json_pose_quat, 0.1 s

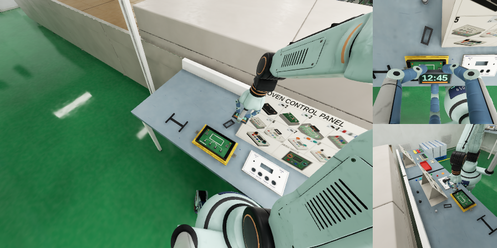R 404 1 1054, -1 0 -100, -87 -50 1, 40, tips 0 -26 146, 23 13 146, -27 15 147. Base. Camera 38 218 1536, 51 6 -86, 12 -99 0
{"arm": {"position": [0.404, 0.001, 1.054], "rotation": [0.001, 0.866, -0.501, -0.007], "gripper": 0.040, "thumb": [0.000, -0.026, 0.146], "index": [0.023, 0.013, 0.146], "middle": [-0.027, 0.015, 0.147]}, "base": [0.000, 0.000, 0.000]}

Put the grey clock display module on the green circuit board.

{"arm": {"position": [0.382, 0.038, 1.008], "rotation": [-0.002, 0.866, -0.501, -0.008], "gripper": 0.025, "thumb": [0.000, -0.023, 0.144], "index": [0.019, 0.013, 0.145], "middle": [-0.019, 0.010, 0.144]}}
